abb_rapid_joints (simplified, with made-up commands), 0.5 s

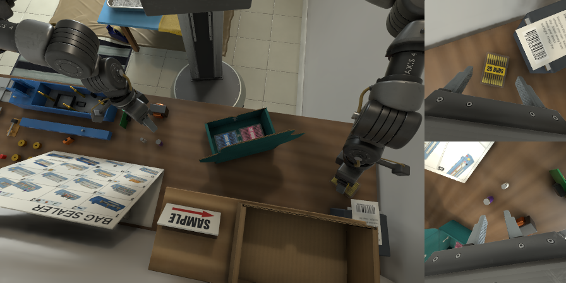R joints 103 36 -105 124 -67 -9 38, 492 -183 873, 25 18 -95, -63 -72 -30, 36. L joints 100 32 -122 67 -63 -10 -10, 699 441 834, 34 33 -88, 69 -72 0, 90. Torso joints 641. Base. Camera 718 28 1456, -26 -1 -97, 6 100 -3
T_ROB_R: MoveAbsJ [103.2,36.4,-105.1,124.1,-66.7,-9.2,38.0], v10, fine, tool0;
T_ROB_R: g_MoveTo 36.4;
T_ROB_L: MoveAbsJ [99.5,32.4,-121.8,67.3,-63.2,-10.2,-10.1], v10, fine, tool0;
T_ROB_L: g_MoveTo 90.2;
Set_torso [640.6];
Set_base [0.0,0.0,0.0];

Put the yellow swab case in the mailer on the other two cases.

T_ROB_R: MoveAbsJ [103.2,36.4,-105.1,124.0,-66.7,-9.2,37.9], v10, fine, tool0;
T_ROB_L: MoveAbsJ [97.3,31.7,-122.3,63.4,-60.6,-9.4,-12.6], v40, fine, tool0;
T_ROB_L: g_MoveTo 86.2;
Set_base [0.2,0.0,0.0];
